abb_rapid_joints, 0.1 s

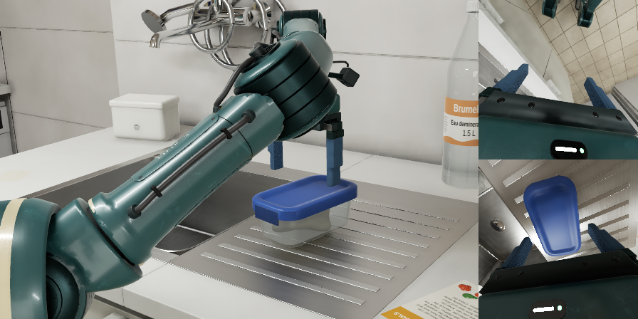R joints -17 125 10 68 -56 93 44, 412 -561 105, 0 0 -100, -83 -56 0, 110. L joints 116 6 -70 84 -64 113 -92, 351 -32 180, 0 0 -100, 0 100 0, 110. Torso joints 260. Camera -537 -361 415, 95 -10 -29, -12 -99 -4
T_ROB_R: MoveAbsJ [-17.5,124.8,10.2,68.4,-55.9,93.0,44.2], vmax, fine, tool0;
T_ROB_R: g_MoveTo 110.0;
T_ROB_L: MoveAbsJ [116.5,5.6,-70.5,83.8,-64.0,112.7,-91.7], vmax, fine, tool0;
T_ROB_L: g_MoveTo 110.0;
Set_torso [260.2];

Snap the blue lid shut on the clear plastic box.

T_ROB_R: MoveAbsJ [-14.6,127.7,10.8,65.9,-54.1,98.4,43.4], vmax, fine, tool0;
